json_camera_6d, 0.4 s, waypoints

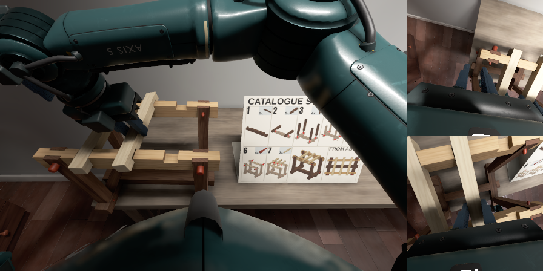R -154 -10 377, 20 45 87, 98 -10 -18, 28. L -350 -96 396, 0 45 89, 100 0 0, 26. Base. Head 0 48. Camera 1357, 0 -67 -74
{"right": {"position": [-0.154, -0.010, 0.377], "rotation": [-0.005, -0.889, 0.458, 0.979, -0.098, -0.180], "gripper": 0.028}, "left": {"position": [-0.350, -0.096, 0.396], "rotation": [0.000, -0.892, 0.453, 1.000, -0.002, -0.003], "gripper": 0.026}, "base": [0.000, 0.000, 0.000], "head": [-0.001, 0.837]}

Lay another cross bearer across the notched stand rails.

{"right": {"position": [-0.158, -0.011, 0.379], "rotation": [-0.004, -0.891, 0.455, 0.985, -0.082, -0.152], "gripper": 0.000}, "left": {"position": [-0.350, -0.096, 0.396], "rotation": [0.000, -0.892, 0.452, 1.000, -0.002, -0.004], "gripper": 0.027}, "base": [0.000, 0.000, 0.000], "head": [-0.003, 0.835]}
